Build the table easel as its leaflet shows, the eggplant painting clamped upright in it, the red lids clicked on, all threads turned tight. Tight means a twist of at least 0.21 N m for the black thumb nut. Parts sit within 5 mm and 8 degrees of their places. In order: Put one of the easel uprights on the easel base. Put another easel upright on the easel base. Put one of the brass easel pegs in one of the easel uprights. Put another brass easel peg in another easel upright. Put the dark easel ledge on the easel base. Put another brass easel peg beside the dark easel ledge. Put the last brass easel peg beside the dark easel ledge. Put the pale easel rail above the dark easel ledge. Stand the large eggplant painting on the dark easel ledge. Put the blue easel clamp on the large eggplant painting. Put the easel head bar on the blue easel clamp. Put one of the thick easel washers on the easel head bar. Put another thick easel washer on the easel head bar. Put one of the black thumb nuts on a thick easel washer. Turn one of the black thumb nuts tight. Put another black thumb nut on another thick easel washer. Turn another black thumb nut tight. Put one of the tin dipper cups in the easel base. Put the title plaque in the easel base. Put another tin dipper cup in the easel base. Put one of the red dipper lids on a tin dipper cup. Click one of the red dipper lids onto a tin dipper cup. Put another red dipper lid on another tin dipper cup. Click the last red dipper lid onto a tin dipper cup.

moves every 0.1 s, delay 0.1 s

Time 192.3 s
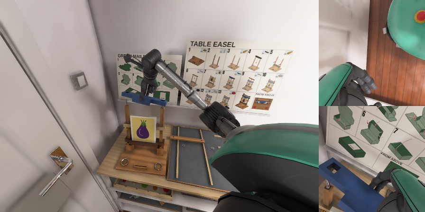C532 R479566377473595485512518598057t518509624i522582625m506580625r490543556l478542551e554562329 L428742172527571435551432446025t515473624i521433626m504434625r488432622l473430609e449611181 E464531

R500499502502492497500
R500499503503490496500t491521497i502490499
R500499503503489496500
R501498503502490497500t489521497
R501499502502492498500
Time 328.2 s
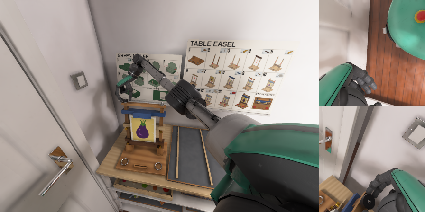C532 R451572383504598481400504496029t515525625i524569626m506569625r490540566l478539560e520542330 L428742172527571435551432446025t515473624i521433626m504434625r488432622l473430609e449611180 E464531

Rt500506500i500499500m500495500
R500500500t500501499m500495500
Rt500504499i500496499m500499500
Rt501511497i499491498m500496498r500500499l501500499
Rt502519495i499489497m500494497r500500497l501500497
Rt502517495
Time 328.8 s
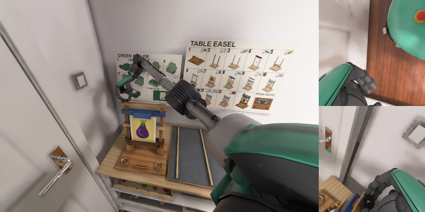C532 R451573383504598481400504496022t515528625i524565626m506564625r490540565l479539559e520542330 L428742172527571435551432446025t515473624i521433626m504434625r488432622l473430609e449611180 E464531

R500500500500510498500r500500497l501500497
R500500501500525496500t501517495r500500497l501501497e530519507
R501500501500535494500t502517495
R501500500500543492500t503518495m499494497r500500497l500500498
R500500500499548491500t504519494i498489497m499493497r500501497l500500498
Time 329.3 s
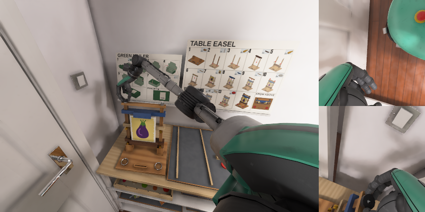C532 R451573383504598478410513543021t513529624i525565626m506564625r490540560l479540554e532549332 L428742172527571435551432446025t515473624i521433626m504434625r488432622l473430609e449611180 E464531

R499500500499551491500t505521494i497488497m499492497l500500498
R499500501499552491500t505522493m500492497r500501498l500501498
R499500501499551490500r500501498
R499500500498551490500l500501499
R499499500498552490500
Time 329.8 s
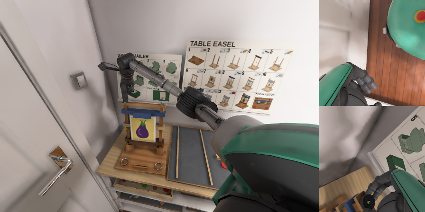C532 R451573383498597474485525596020t514529624i524565626m506563625r490541557l478541552e527547332 L428742172527571435551433446025t515473624i521433626m504434625r488432622l473430609e449611180 E464531

R499499501499551490500r500501499l500501499e458479489
R499499500499543491500
R500499500499534493500
R500499501499529494500
R500499500499524495500
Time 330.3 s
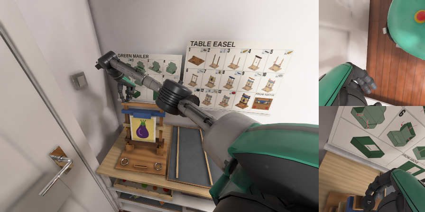C532 R451573383493597476557524578020t513528624i524564626m506563625r490542556l478542551e507538324 L428742172527571435551433446025t515473624i521433626m504434625r488432622l473430609e449611180 E464531

R500499500499513497500
Rt507522493r499501500
R500499500
hold
hold
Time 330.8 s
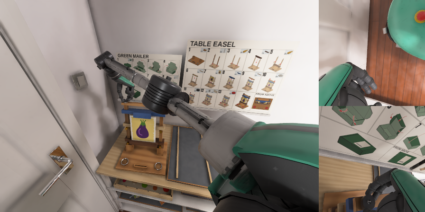C532 R451573383493597476567522571021t514528625i524565626m506563625r490543556l478542551e501535320 L428742172527571435551432446025t515473624i521433626m504434625r488432622l473430609e449611180 E464531

Rt504514496i499493498m500495498
Rt501502500i500499500m500499500
Rt500499500i500501500m500501500
Rt500499500i500502500m500502500
Rt500499500i500502500m500503500
Rt501499500i500503500m500503500
Rt501497500i500504500m500504500r500499502l500499502
Rt502498499r500498504l500499503
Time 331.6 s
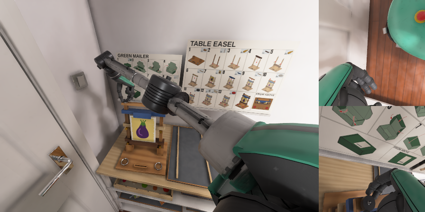C532 R451573383493597476567523571028t513525625i524568626m506567625r490543556l478542551e501534320 L428742172527571435551432446025t515473624i521433626m504434625r488432622l473430609e450611180 E464531

Ri500501499r500498507l501497504
Rt501500499l501499505
R500499500500496501500t501501500
R499500501500485503500r500500502l500500503
R500501501501476505500r500500502
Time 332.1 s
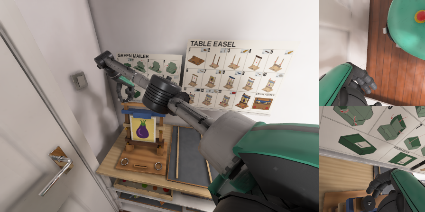C532 R451573383493597475562523575031t515524624i524570625m506569625r490541564l478540557e506537323 L428742172527571435551432446025t515473624i521433626m504434625r488432622l473430609e450611180 E464531

R501500500501472506500l500500502
R501500500500465507500r500500501
R500500500500456508500l501500501
R500500500501451509500e540513511
R500500500501449510500t499500500
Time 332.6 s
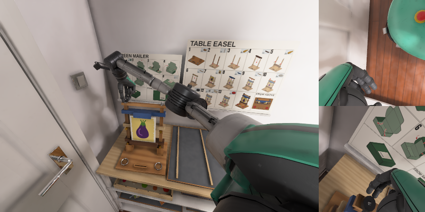C532 R451573383498597474499526597031t516524624i524570625m506569625r490541566l479539559e526546331 L428742172527571435551432446025t515473624i521433626m504434625r488432622l473430609e449611180 E464531

R500500500500449511500
R500500500500449511500
R499500500501449510500
R499500501501449510500
R499500500501453510500
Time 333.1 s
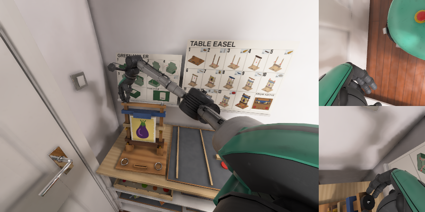C532 R451573383504597478417516554031t515524624i524570625m506569625r490541566l479539560e531549332 L428742172527571435551432446025t515473624i521433626m504434625r488432622l473430609e449611180 E464531

R499500500501459509500
R500500500501465507500
R500500500500477504500
hold
hold
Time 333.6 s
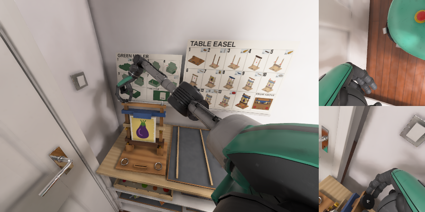C532 R451573383504598481400503496031t515524624i524570625m506569625r490541566l479539560e520542330 L428742172527571435551432446025t515473624i521433626m504434625r488432622l473430609e449611180 E464531

hold
R501500500
Rt500502500i500499500m500498500
Rt500505500i500496500m500496500
Rm500496500
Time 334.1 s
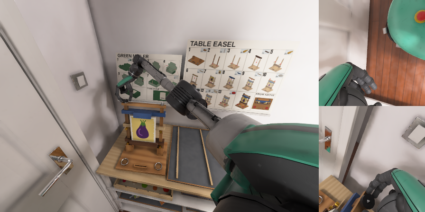C532 R451573383504598481400503496029t515525624i524569625m506568625r490541566l479539560e521542330 L428742172527571435551432446025t515473624i521433626m504434625r488432622l473430609e449611180 E464531

Rt500504500i500496500m500495500
Rt500499500i500498500m500495500
Ri500501500m500495500
Rt500504499i500498499m500499499
Rt501513497i499495499m500498498r500500498l500500498
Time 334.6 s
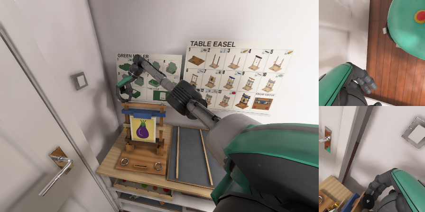C532 R451573383504598481400503496024t515526624i524566625m506562625r490541566l479539560e521542330 L428742172527571435551432446025t515473624i521433626m504434625r488432622l473430609e449611180 E464531

R500500500500502500500t501514497i499494499m500497498r500500497
R500499500500514497500t501514497i499494499m500495499l501500497
R501499500500529494500t502514496i499493498m500495498r500500497
R501500499499539493500t502515496i499492498m500493498r500500497l501501498e533516506
R501500499499546492500t503516496m500493497l500500498
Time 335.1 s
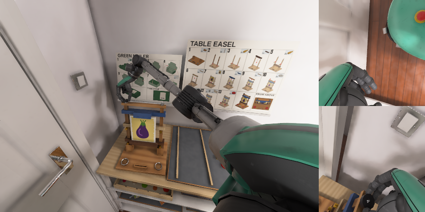C532 R452573383504598479406511533021t514529624i524565625m506563625r490540561l479539556e531548332 L428742172527571435551432446025t515473624i521433626m504434625r488432622l473430609e449611180 E464531

R500499499499552490500t503518495i499491498m499492497r500500497l500500498
R500499500499555490500t504520494i498490497m499491496l500500498
R499499500499555490500i498489497r500501497l500501498
R499499500498555490500l500501498
R499499500498556490500r500501498l500501498
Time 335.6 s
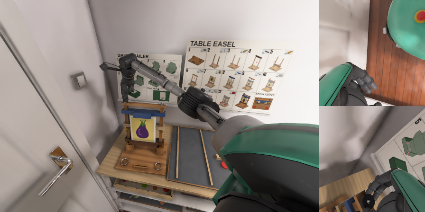C532 R452573383498597474479525594020t514529624i524565625m506562625r490541558l478540553e529547332 L428742172527571435551432446025t515473624i521433626m504434625r488432622l473430609e449611180 E464531

R499499500499556489500
R500498500499550489500
R500498500499530493500i499491497m500492497r500501499l500501499
hold
hold
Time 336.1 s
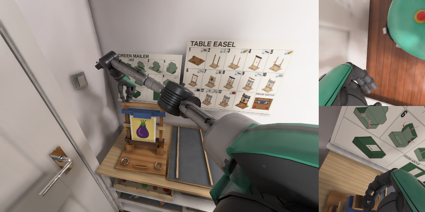C532 R452573382494597475546525585020t513529624i524564625m506562625r490542556l478542551e513541327 L428742172527571435551432446025t515473624i521433626m504434625r488432622l473430609e450611180 E464531

Rt506520494r500501500
Rt503510498i499496499m500496499
Rt499500500i499500500m500501500r500499500
Rt500499500i500501500m500501500r500499500
Rt500499500i500502500m500502500
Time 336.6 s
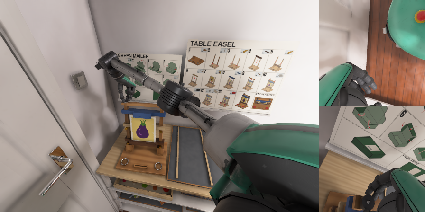C532 R452573383494597475546525585024t512526625i524565625m506563625r490542556l478542551e512541327 L428742172527571435551432446025t515473624i521433626m504434625r488432622l473430609e450611180 E464531

Rt501499500i500503500m500502500
Rt501498500i500504500m500504500
Rt501497499i500502500
hold
Rt501499500m500502500r500499502l500499501
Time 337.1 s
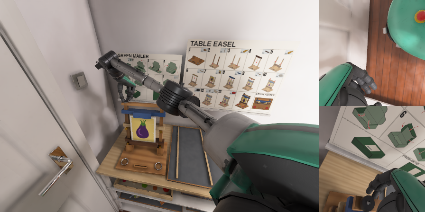C532 R452573383494597475546525585031t513523624i524569625m506568625r490542556l478542551e512540327 L428742172527571435551432446025t515473624i521433626m504434625r488432622l473430609e450611180 E464531

Rt501501500r500499506l500499503
R500500500500486503500t501501500i500501500l501498506e516503507
R499500500501464507500t501501500m500501500l501499504
R500501501501450510500r500500502
R501501501501446511500r500500502l500500502
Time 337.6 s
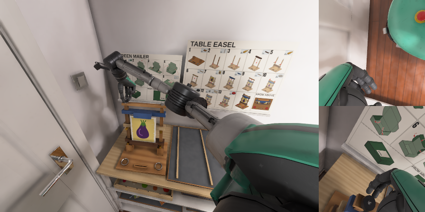C532 R451573383497596474503526596031t514524624i524570625m506569625r490541562l478540556e524545331 L428742172527571435551432446025t515473624i521433626m504434625r488432622l473430609e449611181 E464531

R501500500501445511500
R500499499501444511500r500500502e525508504
R499499500501445511500r500500502l500500502
R500500500501445511500
R500500500501450511500
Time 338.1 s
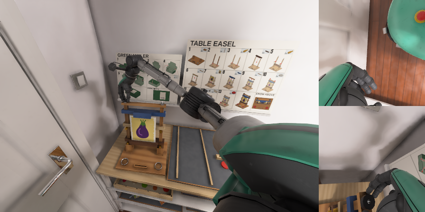C532 R452572382504597477415515550031t514524624i524570625m506570625r490541565l478540559e533548332 L428742172527571435551432446025t515473624i521433626m504434625r488432622l473430609e450611180 E464531

R500500500501457509500
R500499501501462508500l501499501
R499499500501473505500
R499500499501488502500
hold
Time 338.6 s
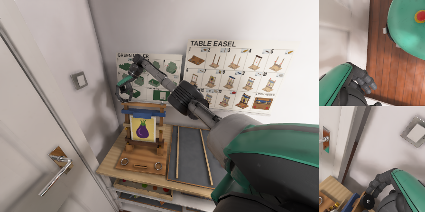C532 R451572383504598481400503496031t514524624i524570625m506570625r490541566l479539560e522542330 L428742172527571435551432446025t515473624i521433626m504434625r488432622l473430609e450611180 E464531

R502500501500500500500r500500501
R502500501
hold
Rt501505500i500495500m500495500
hold
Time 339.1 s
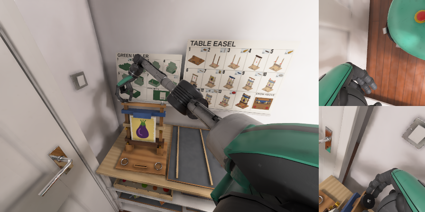C532 R452572383504598481400503496029t515525624i524569625m506569625r490541566l479539560e521542330 L428742172527571435551432446025t515473624i521433626m504434625r488432622l473430609e450611180 E464531

Rt500505500i500495500m500495500
Rt500501500i499499500m500499500
Rt502518495i498492498m500492497r500500498l500501498
Rt504533487i497484494m499485493r500500497l500500497
Rt505541480i497478492m499480490
Rr500500497l501500497
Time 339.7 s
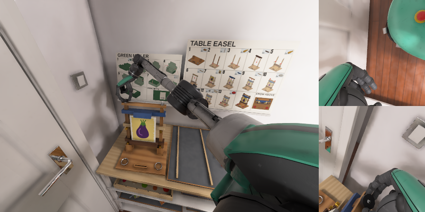C532 R452573383504598481400503496021t515529624i523566625m506564625r490541564l479539558e521542330 L428742172527571435551432446025t515473624i521433626m504434625r488432622l473430609e450611180 E464531

Rt504540481i497478492m499480491r500500497
Rl501501498
R500500500500510498500r499500497l500500498
R500500500499526495500e523522504
R501500500499538493500t505540480r500500497l500500498
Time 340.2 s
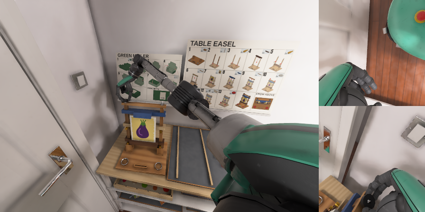C532 R452573383504598480400505507020t514529624i524565625m506564625r490540560l479540554e527547331 L428742172527571435551432446025t515473624i521433626m504434625r488432622l473430609e450611180 E464531

R501500501499543492500
R501500501499544491500
R501500500499544491500t508539480r500501498l500501499
R501499500499536493500t509537482i497480493m500481491
R501499501499519497500t508530488i497484495m500485493l500501499
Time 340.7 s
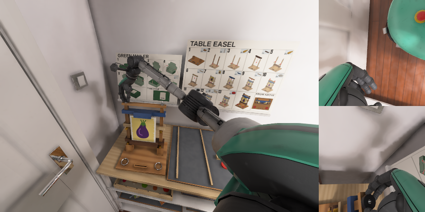C532 R452573382502597476436520574020t511530624i524564625m506564625r490541557l479540552e533551332 L428742172527571435551432446025t515473624i521433626m504434625r488432622l473430609e449611181 E464531

Rt509530488r499501499l500501499
R500499500500501500500t510535485i496483494m499482492
R500499500t510538482i496480492m499480491r499502499
Rt510540480i496479491m499480490
R500499501500505499500
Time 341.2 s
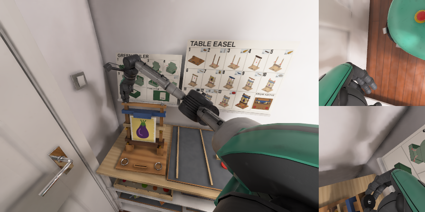C532 R452573382500597475444521580020t512530624i524564625m506564625r490543556l478541551e533551332 L428742172527571435551432446025t515473624i521433626m504434625r488432622l473430609e449611180 E464531

R500499501499516497500t511540480
R501499501499524495500e492492500
R501499500499527494500
R501499500499528494500
R501499501499528494500
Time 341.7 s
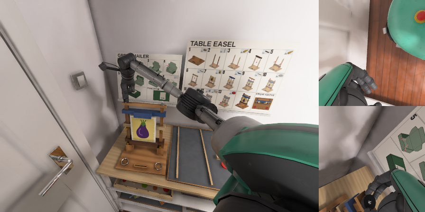C532 R452573382498597474477525594020t511530624i524564625m506564625r489543556l478541551e528548332 L428742172527571435551432446025t515473624i521433626m504434625r488432622l473430609e450611180 E464531

R500499501500528494500t514540480
R501498500500528494500
R501498500499523496500
R501498500500512498500t517540479i496480492m499479490
hold
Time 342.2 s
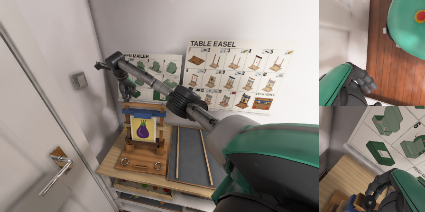C532 R452573382495596474523526594019t508530623i524563625m506564625r489543556l478541551e520545329 L428742172527571435551432446025t515473624i521433626m504434625r488432622l473430609e450611180 E464531

hold
Rt516534486i497483494m502485493
Rt506513497i499493498m501495498
Rt499500500i500500499m500501500
Rt499499500i500501500m499502500
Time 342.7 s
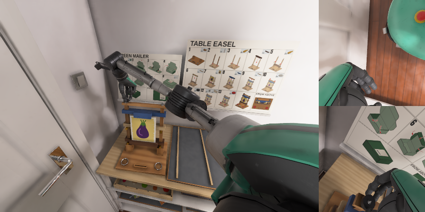C532 R452573382495597475524526594019t508529624i524564625m504562625r489543556l478541551e520545329 L428742172527571435551432446025t515473624i521433626m504434625r488432622l473430609e450611180 E464531

Rt500499499i500502500m500503500
Rt501499499i500502500m500503500
Rt502495499i500505500m500505500r500499501l500500501
Rt505495500m501504500r500498504l500500503
R499501500499497500500t505497501i499502500m502503500l500499503
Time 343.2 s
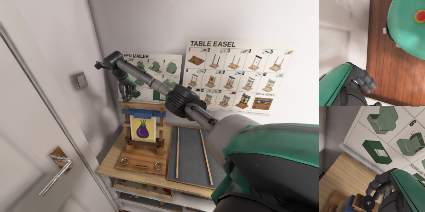C532 R452573382495597475524526594029t508525623i524569625m503568625r490542556l478541552e519545329 L428742172527571435551432446025t515473624i521433626m504434625r488432622l473430609e450611180 E464531

R499501501500478504500t505500501r500499506l501498505
R498501501501459508500t503501501l501499503
R501500501501467507500m501500500r500500504l500500503e525508506
R501499501l500500502
R500499500500497501500r500500502
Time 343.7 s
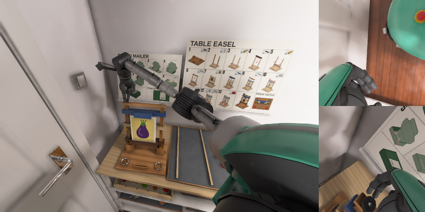C532 R452573383498597474482525595032t514523624i523570625m506570625r490541564l478540557e527548331 L428742172527571435551432446025t515473624i521433626m504434625r488432622l473430609e449611180 E464531

Rt501501500r500500502l501500501
Rl501500501
Rt500502500i500499500m500499500r500499501l501499501
Rt500505500i500496500m500496500
Rt500502500
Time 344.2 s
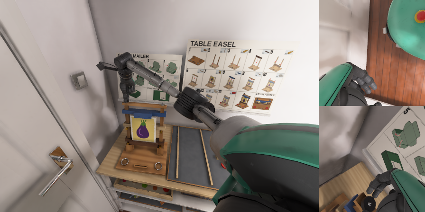C532 R452573383498597474481525595030t515524624i523569625m506569625r490540566l479539559e528548332 L428742172527571435551432446025t515473624i521433626m504434625r488432622l473430609e450611180 E464531

Rt500499500i500496500m500496500
Ri500496501m500496501
Rm500496501
Ri500495500m500495500
Ri500493500m500501500
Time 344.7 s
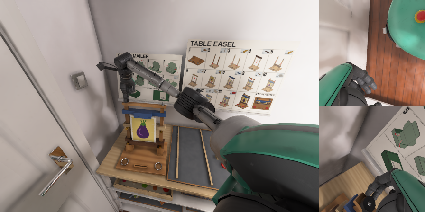C532 R452573383498597474481525595025t515523625i523563626m506563626r490540566l479539559e528548331 L428742172527571435551432446025t515473624i521433626m504434625r488432622l473430609e450611180 E464531

Ri500493499m500501499
Rt500509498i500497498m500495498
Rt502525493i498491495m499487495r500501498l500501498
Rt503530491i497488495m499486495r500500497l501500497
R500499500t503529490i497487495m499486494l501500497
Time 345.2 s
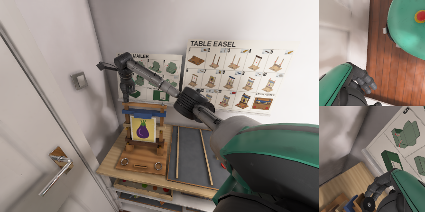C532 R452573383498597474481525595021t515525624i524559625m506561625r490540565l479539558e528548331 L428742172527571435551432446025t515473624i521433626m504434625r488432622l473430609e450611180 E464531

Rt503532488i497485494m500484492r500500497l501501497
Rt504536486i497482493m500482491r500500497l501500498
Rt505539483i497480492m499480490r500500497l500500498
Rt505540482i497480491m498479489r500500497l500500498
Rt505541481l500500498
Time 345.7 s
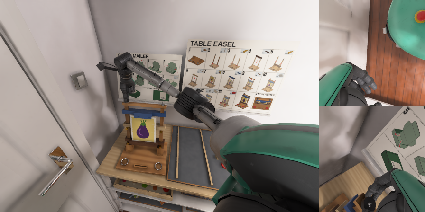C532 R452573383498597474480525595019t514526624i522559625m502561625r490540560l479539554e528548331 L428742172527571435551432446025t515473624i521433626m504434625r488432622l473430609e450611180 E464531

R501499500500502499500i498480491r500501497l500501498
R501499498499511498500
R501498497499521496500
R501498497499526495500
R500498498499526495500t508541481i496482492m494477488r500501499l500501499
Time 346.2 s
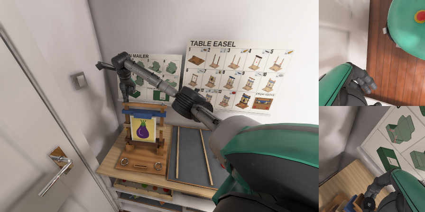C532 R452573382497596474502526596019t511526624i525558625m511562625r490541557l478540552e523547330 L428742171527571435551432446025t515473624i521433626m504434625r488432622l473430609e450611180 E464531

R501498499500517496500
R501498499500507498500t515541481i496485493m495475487r500501499l500501499
hold
Rt517540481r499502499
Rt514534487i495487494m499479490r500501500
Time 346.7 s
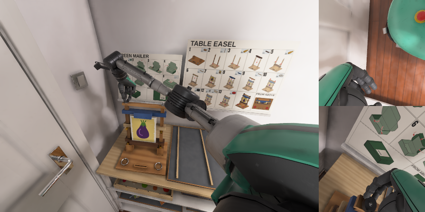C532 R452573382495597475523526594018t508527623i526556624m506563626r490542556l478542551e519545329 L428742171527571435551432446025t515473624i521433626m504434625r488432622l473430609e450611180 E464531

Rt505513497i498495498m499492497
Rt499500500i501500500m501500500r500499500
Rt500499500i501501500m501501500r500499500
Rt501499500i500502500m500501500
Rt501498500i499502500m500501500
Rt501496500i500506500m500504500r500500501l500499501
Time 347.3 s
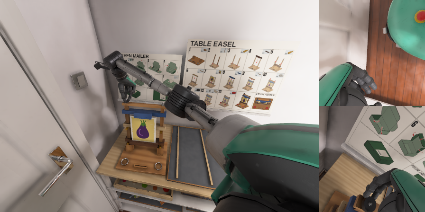C532 R452573382496597474523526594023t507525624i527559625m506566626r490542556l478542551e519545329 L428742172527571435551432446025t515473624i521433626m504434625r488432622l473430609e450611180 E464531

Rt504494500i500513500m500508499r500499504l500498504
Rt505498501i498514500m500506499l501497504
R501500500t505500501i497510500m500502499r500499507l501499505
Rt504502501i498502501
Ri499498500r500500504l500500502
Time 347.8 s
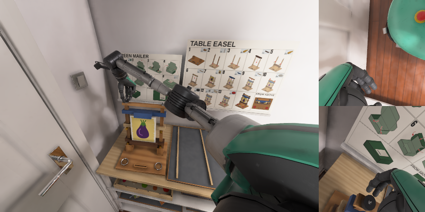C532 R452572382496597474523526594038t513521624i524574625m506573625r490540562l479539556e519545329 L428742172527571435551432446025t515473624i521433626m504434625r488432622l473430609e449611180 E464531

Rr500500502l500500502
hold
Rr500500501l500500502
R500500500500498501500t500502499i500499500m500498500
R500500499500483504500t501504499i500500501m500499500
